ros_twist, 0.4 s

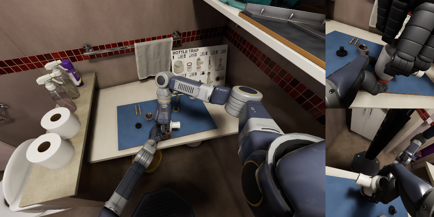R 440 -124 939, 10 -8 -99, -93 36 -12, 51, tips 14 12 124, 24 77 125, 7 79 125, -10 43 56, -22 42 51. L 452 -128 839, 21 -81 -55, -97 -25 0, 52, tips 15 -12 124, 24 -78 125, 6 -80 125, -10 -43 56, -22 -42 51. Base. Head -14 52. Camera 106 -19 1520, 59 -15 -79, -24 -97 0

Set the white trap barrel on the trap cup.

right_twist: {linear: {x: 0.002, y: -0.003, z: -0.022}, angular: {x: 0.03, y: 0.02, z: 0.00}}
right_gripper: {position: 0.037}
right_thumb: {thumb_x: 0.004, thumb_y: 0.000, thumb_z: 0.000}
right_index: {index_x: 0.000, index_y: 0.000, index_z: 0.000}
right_middle: {middle_x: 0.000, middle_y: 0.000, middle_z: 0.000}
right_ring: {ring_x: 0.000, ring_y: 0.000, ring_z: 0.000}
right_little: {little_x: 0.000, little_y: 0.000, little_z: 0.000}
left_twist: {linear: {x: 0.000, y: 0.000, z: 0.000}, angular: {x: 0.00, y: 0.00, z: 0.00}}
left_gripper: {position: 0.037}
left_thumb: {thumb_x: 0.000, thumb_y: 0.000, thumb_z: 0.000}
left_index: {index_x: 0.000, index_y: 0.000, index_z: 0.000}
left_middle: {middle_x: 0.000, middle_y: 0.000, middle_z: 0.000}
left_ring: {ring_x: 0.000, ring_y: 0.000, ring_z: 0.000}
left_little: {little_x: 0.000, little_y: 0.000, little_z: 0.000}
cmd_vel: {linear: {x: 0.000, y: 0.000}, angular: {z: 0.000}}
head: {pan: 0.00, tilt: 0.00}
